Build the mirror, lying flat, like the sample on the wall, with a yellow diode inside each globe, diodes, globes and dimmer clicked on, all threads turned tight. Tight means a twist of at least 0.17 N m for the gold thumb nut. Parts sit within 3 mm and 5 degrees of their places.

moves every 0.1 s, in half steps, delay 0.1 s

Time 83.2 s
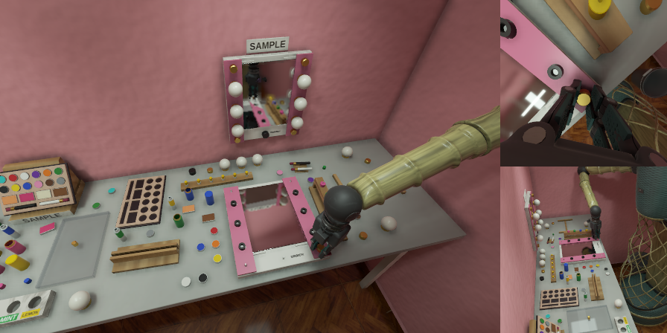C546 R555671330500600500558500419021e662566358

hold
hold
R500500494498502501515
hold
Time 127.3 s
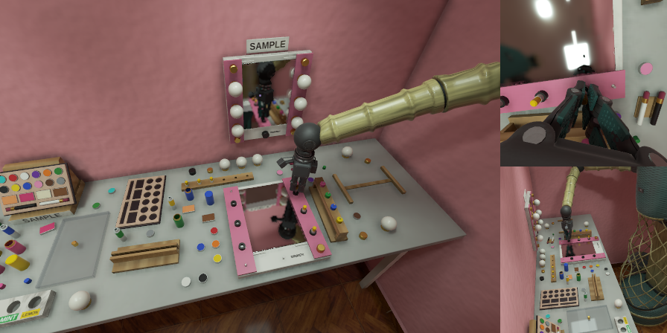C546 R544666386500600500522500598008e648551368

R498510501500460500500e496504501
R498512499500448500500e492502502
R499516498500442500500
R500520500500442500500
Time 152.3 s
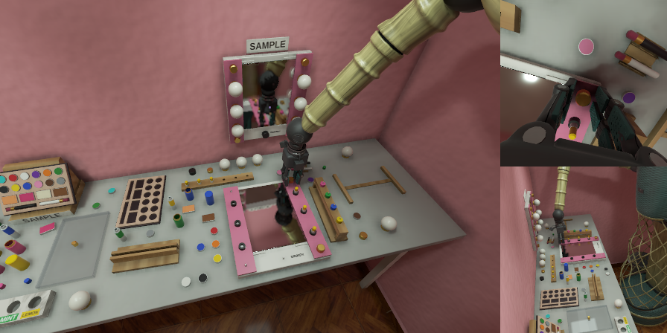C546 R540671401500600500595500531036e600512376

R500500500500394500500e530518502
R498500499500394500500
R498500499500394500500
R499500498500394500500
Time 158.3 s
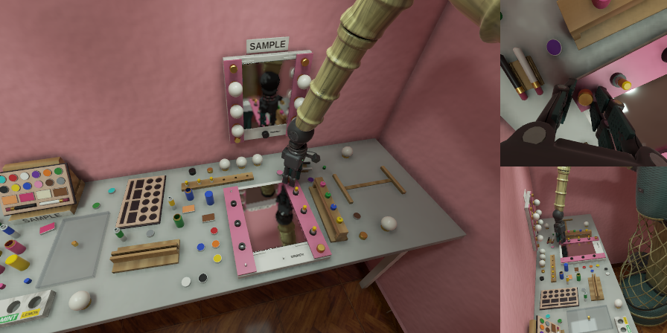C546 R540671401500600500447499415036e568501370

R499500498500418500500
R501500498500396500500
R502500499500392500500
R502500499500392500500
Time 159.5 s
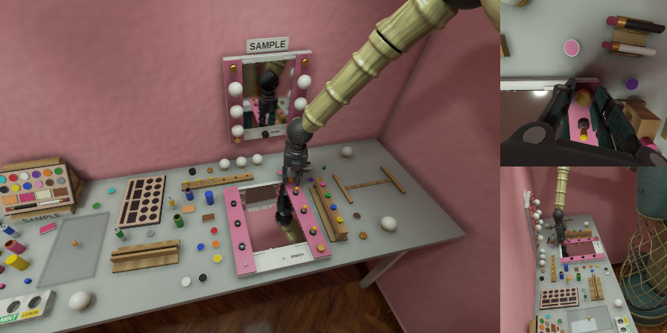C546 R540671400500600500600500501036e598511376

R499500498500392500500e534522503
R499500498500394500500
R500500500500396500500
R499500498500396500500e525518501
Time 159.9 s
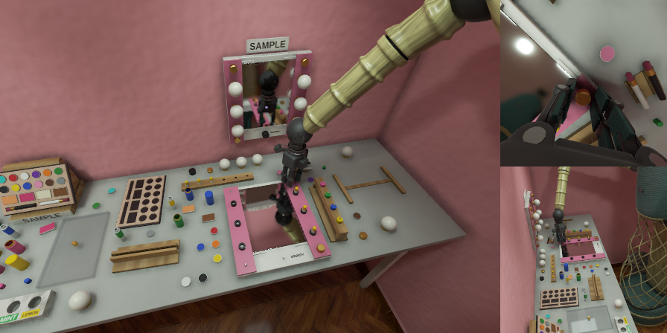C546 R540671401501600500568499573036e606516376

R499500498500396500500
R500500500498398501500
R498500501498398501500e516512500
R499500498501398502500
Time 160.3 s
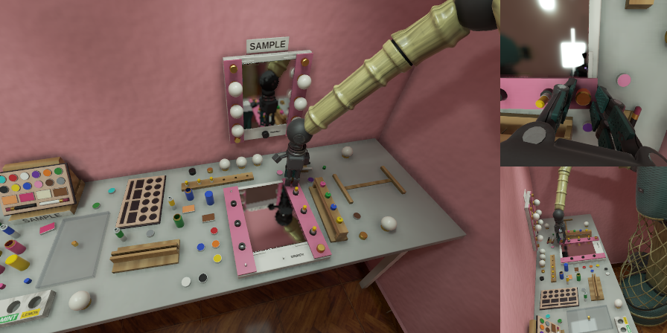C546 R540671401501600500498500600036e612520377

R498498499501396502500
R499498498500396500500
R500498500500398500500
R500500500500398500500
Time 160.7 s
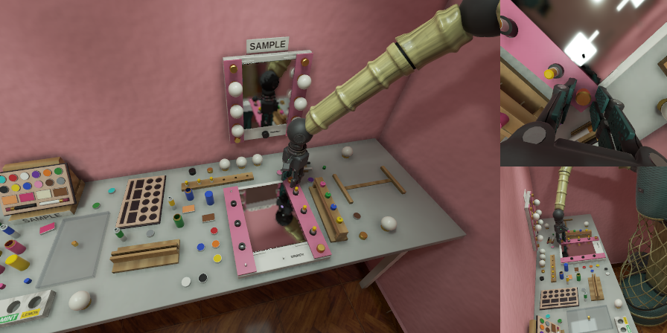C546 R540671401500600500428500570036e615522377

R500500500500396500500
R499500498500396500500
R498500499500396500500
R499500498500410500500
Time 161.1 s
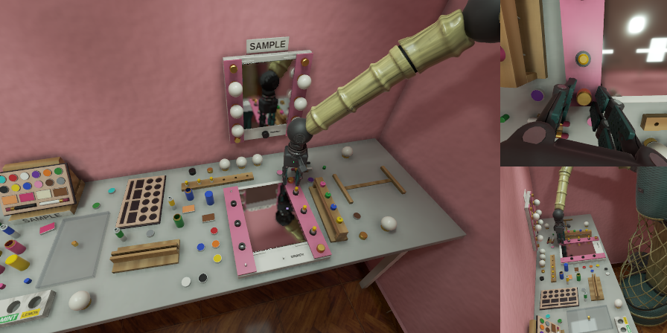C546 R540671401500600500400500500036e618525376

R500498500500448500500
hold
hold
R498500499500502500464
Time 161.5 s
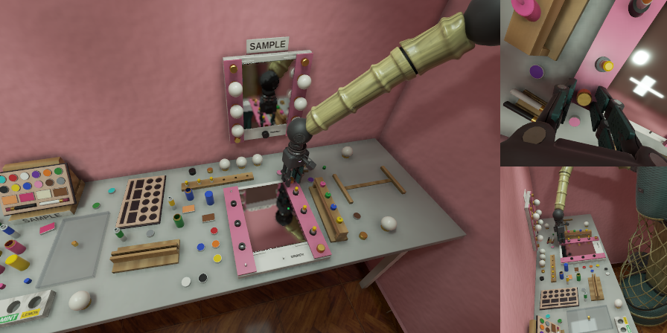C546 R540671401500600500409500458036e619526376

hold
hold
hold
R500498500500512500500
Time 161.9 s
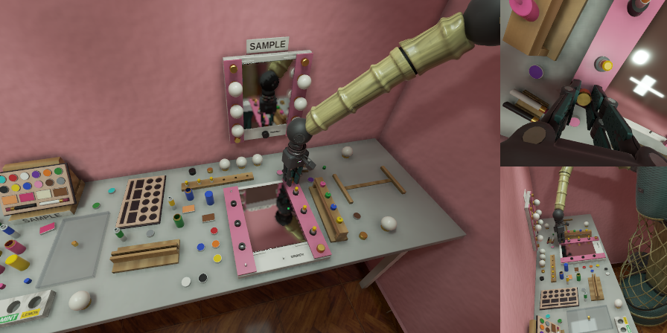C546 R540671401500600500409500459021e619526376

R500498500500550500500
R500498500502586499500
R500498500502600499500e484484500
R500498500500602500500
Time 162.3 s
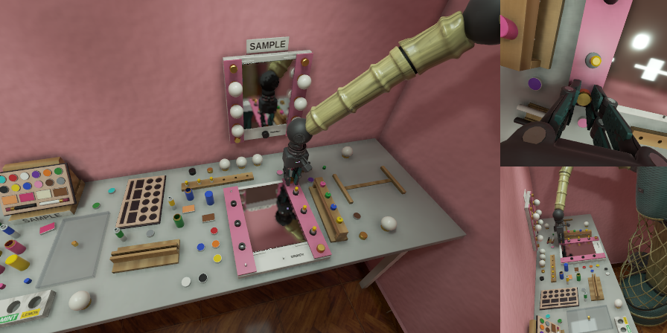C546 R540671401500600500400500493021e618525376

R500498500500602500500
R500498500500602500500
R500498500500602500500
R500498500500602500500
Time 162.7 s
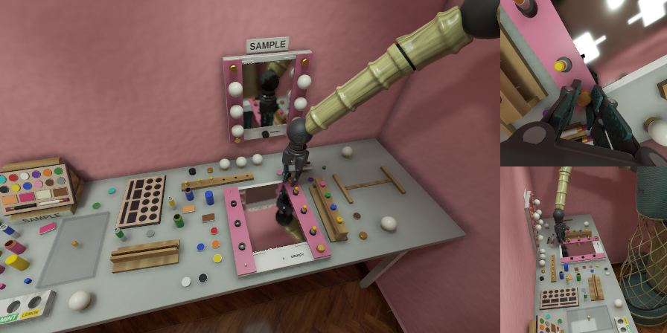C546 R540671401500600500423500564021e615523376

R500498500500602500500
R500498500500602500500
R500498500500602500500
R498498501500602500500
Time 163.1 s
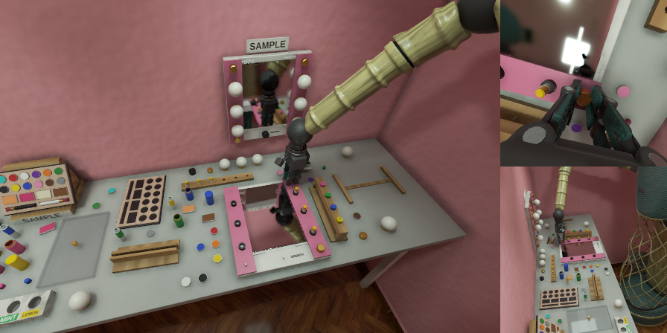C546 R540672400500600500489500599021e612520377

R500498500500604500500e477482500
R499498502500606500500
R501498502500606500500
R501498502500608500500e470478498
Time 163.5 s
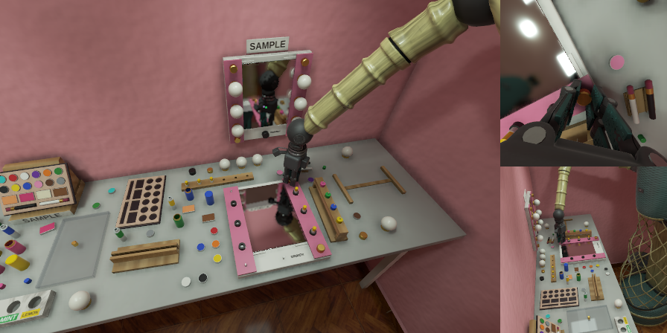C546 R540672400500600500562500579021e608517377

R501498502500608500500
R501498502500606500500
R501498502500606500500e457474495
R501496502500608500500
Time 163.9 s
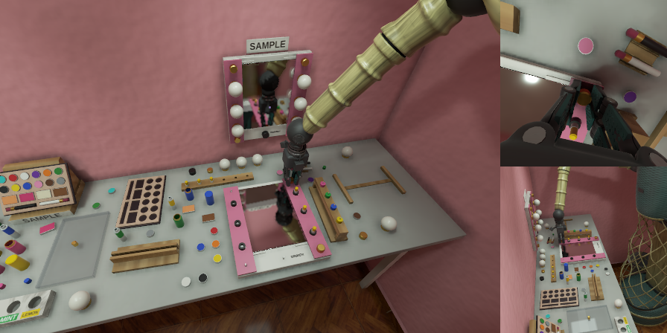C546 R540672400500600500599500511021e601513376

R501496502499608498500
R501496502499606498500
R501496502499608498500
R501496502499608498500
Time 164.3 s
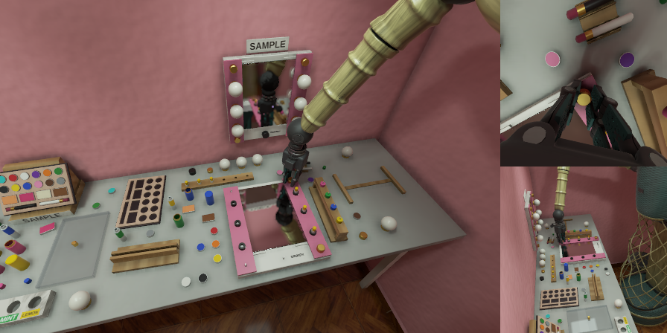C546 R540672400499600499577500436021e591508375

R501496502499606498500e432476485
R501496504499606498500
R501496504499608498500
R501496504499608498500
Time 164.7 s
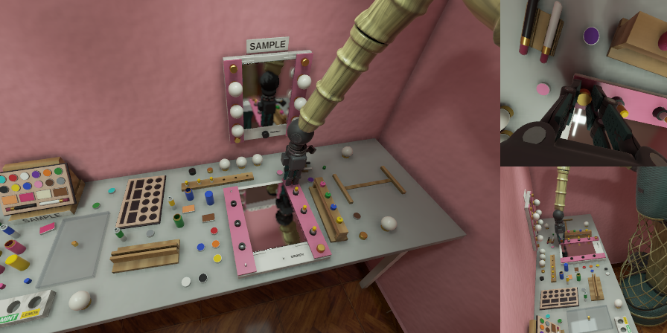C546 R540672400499600499507499400021e578503372

R501496504501580498500
R501496504501536498500
hold
hold
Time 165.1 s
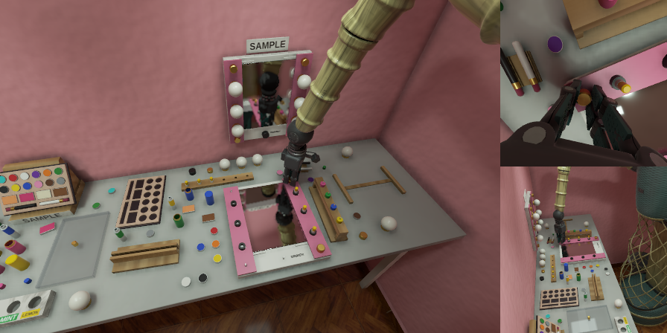C546 R540672400500600500453499412021e570501370

R501496504500500500515
hold
hold
hold
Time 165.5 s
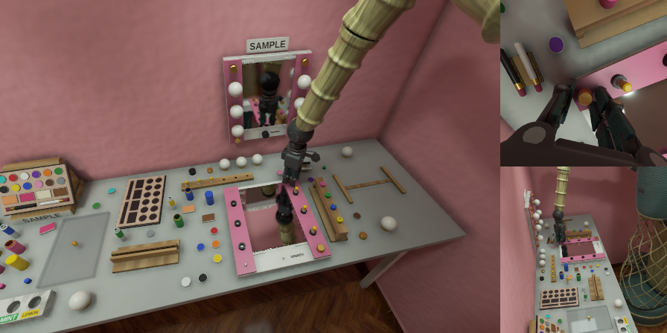C546 R540671401499600500452499412036e570501370

R499500498502490499500
R499498498500450500500
R499498498499410498500
R502500499500394500500
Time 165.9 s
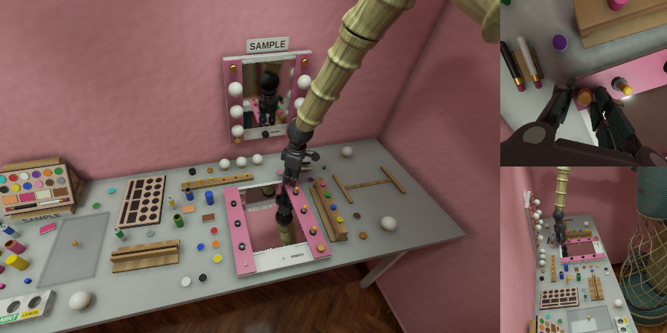C546 R540671401500600500467500406036e572501371

R499502498500392500500
R499500498500394500500
R499500498500394500500
R500500500500394500500
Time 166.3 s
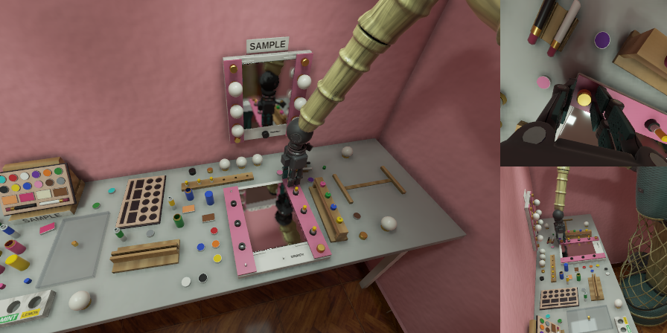C546 R540671401500600500545500411036e584505374

R500500500500392500500e552522509
R499500498500392500500
R499500498500392500500
R499498498500394500500
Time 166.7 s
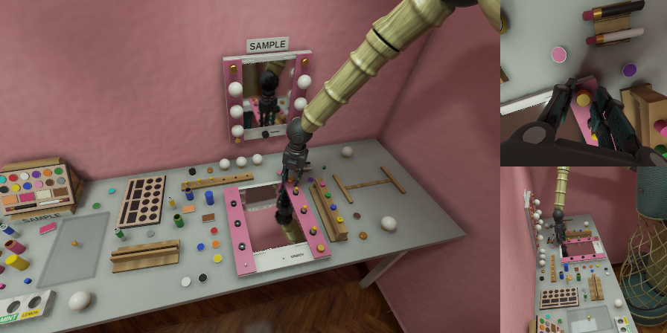C546 R540671401501600500596499471036e596510376

R499498498498394501500
R499500498498392501500e534524503
R500500500501392502500
R498500501501394502500
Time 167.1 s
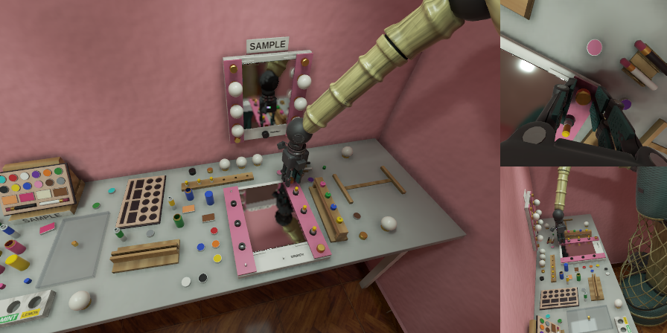C546 R540671401501600500587499549036e605515376

R499500498500398500500
R499500498500398500500
R500500500500396500500e515510500
R500500500500396500500
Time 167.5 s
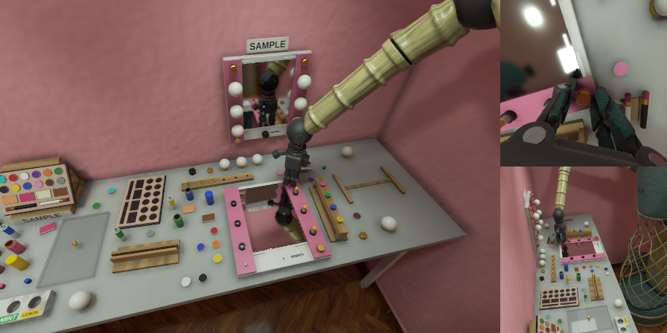C546 R540671401500600500528500596036e611519377

R499498498500398500500
R499500498500398500500
R500500500500398500500
R500500500500398500500
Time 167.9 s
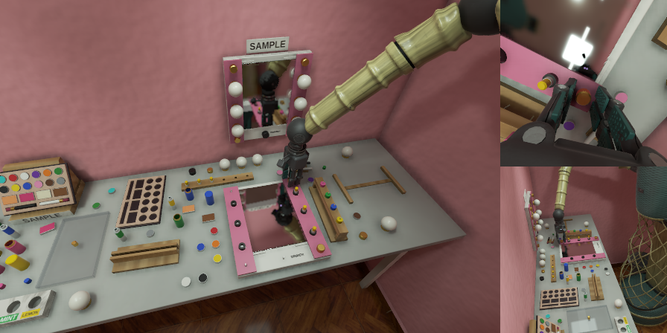C546 R540671401500600500453500588036e614522377

R498498499500396500500
R499498498500396500500
R499500498500398500500
R498500501500398500500
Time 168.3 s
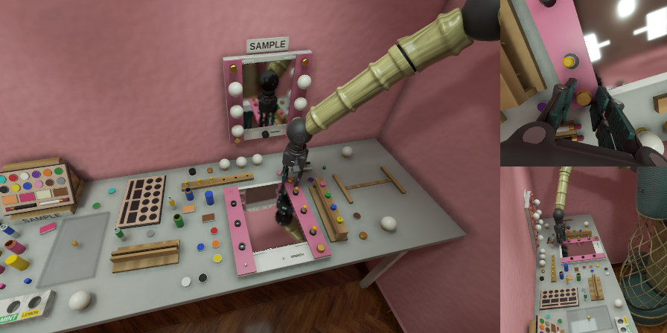C546 R540671401500600500405500530036e617524376

R498500501500398500500
R500498500500418500500
R499498498500456500500
hold
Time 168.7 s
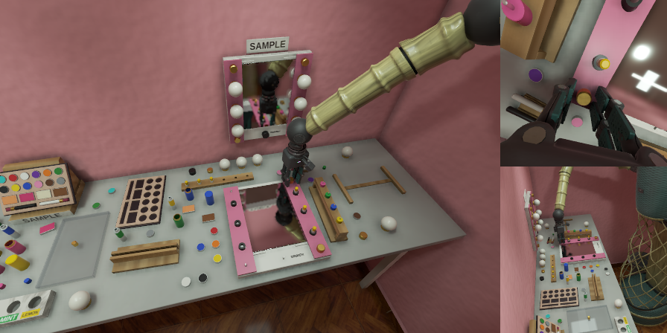C546 R540671401500600500408500460036e619526376

hold
R500500500500502500464
hold
hold
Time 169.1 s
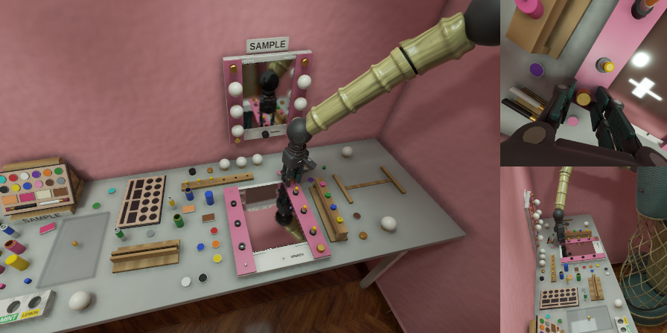C546 R540671401500600500411500455036e619526376

hold
hold
hold
R500498500500518500500
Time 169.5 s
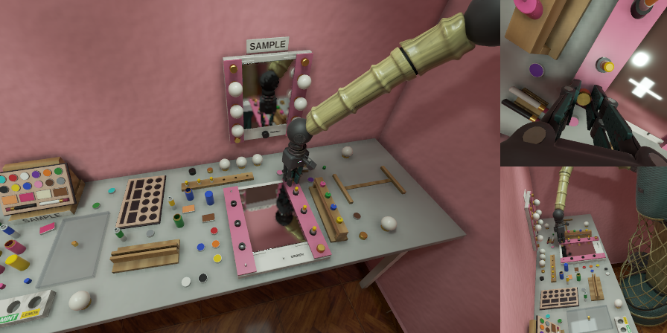C546 R540671401500600500410500456022e619526376

R500498500500558500500
R500498500500590500500
R500498500500602500500
R500498500500602500500
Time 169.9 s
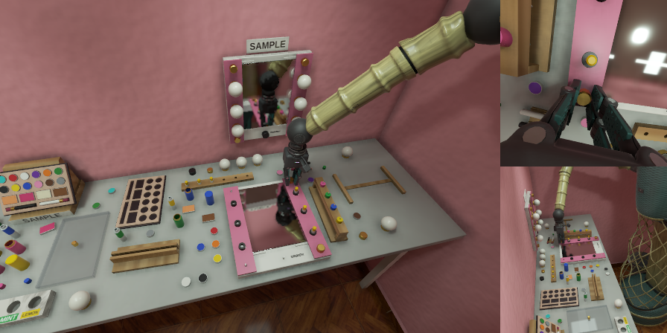C546 R540671401500600500400500501022e619525376

R500498500500602500500e482484501
R500498500500602500500
R500498500500602500500
R500498500500602500500
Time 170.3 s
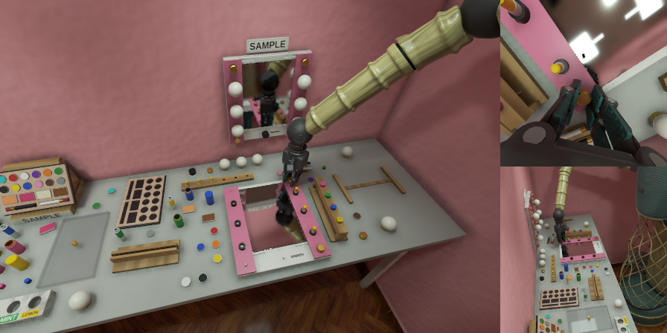C546 R540671401500600500429500570022e615523377

R500498500500604500500
R500498500500602500500
R500498500500602500500
R500498500500602500500
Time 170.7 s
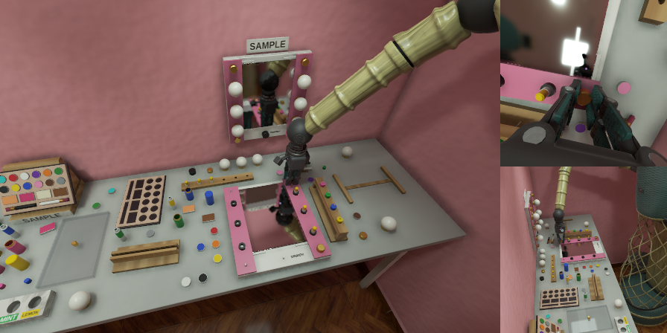C546 R540672400500600500498500600022e613520377

R500498500500602500500
R500498500500602500500
R498498501500604500500
R499498502500606500500e475482499
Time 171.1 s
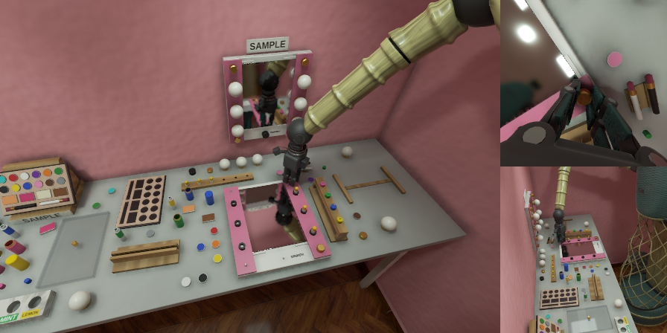C546 R540672400500600500568500573022e609518377

R501498502500606500500
R501498502500608500500e466476497
R501498502500608500500
R499496502500606500500
